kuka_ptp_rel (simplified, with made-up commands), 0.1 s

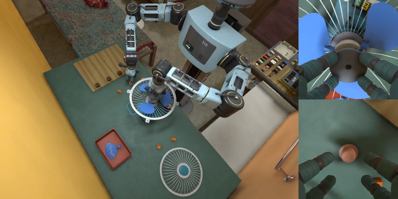R joints 76 52 -98 108 76 -75 -157, 434 -201 68, 0 0 -100, -81 -58 0, 36, tips 19 -26 131, 19 26 131, -19 26 131, -19 -26 131. L joints 99 27 -91 97 99 -92 -3, 457 59 258, 0 0 -100, -29 96 0, 28, tips 19 22 130, 19 -22 131, -19 -21 130, -19 22 130. Torso joints 716. Base. Camera 776 299 971, -34 -28 -89, -79 60 11

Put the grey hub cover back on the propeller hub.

R: GRIP(36.8)
L: GRIP(12.9)
